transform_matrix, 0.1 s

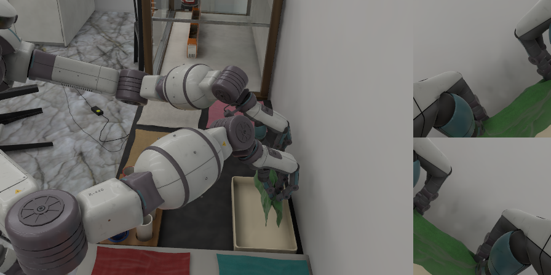R 876 -387 193, 13 -2 -99, 98 -15 14, 0, tips 19 45 154, 30 60 154, 6 61 154. L 919 -220 193, 12 -4 -99, -94 32 -13, 0, tips 14 -54 151, 29 -64 155, 6 -71 152. Base. Camera 483 -1104 927, 21 79 -58, 97 -22 5
right matrix: 0.153 0.979 0.134 0.876 0.988 -0.151 -0.024 -0.387 -0.004 0.136 -0.991 0.193; gripper: 0.000; thumb: 0.019 0.045 0.154; index: 0.030 0.060 0.154; middle: 0.006 0.061 0.154
left matrix: -0.321 -0.939 0.124 0.919 -0.947 0.318 -0.043 -0.220 0.001 -0.131 -0.991 0.193; gripper: 0.000; thumb: 0.014 -0.054 0.151; index: 0.029 -0.064 0.155; middle: 0.006 -0.071 0.152
base: 0.000 0.000 0.000

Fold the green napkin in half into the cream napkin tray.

right matrix: 0.153 0.978 0.141 0.876 0.988 -0.151 -0.028 -0.397 -0.006 0.144 -0.990 0.192; thumb: 0.025 0.075 0.142; index: 0.028 0.043 0.147; middle: 0.007 0.052 0.149
left matrix: -0.321 -0.938 0.132 0.920 -0.947 0.318 -0.047 -0.230 0.002 -0.140 -0.990 0.192; thumb: 0.024 -0.076 0.142; index: 0.029 -0.043 0.147; middle: 0.006 -0.068 0.151
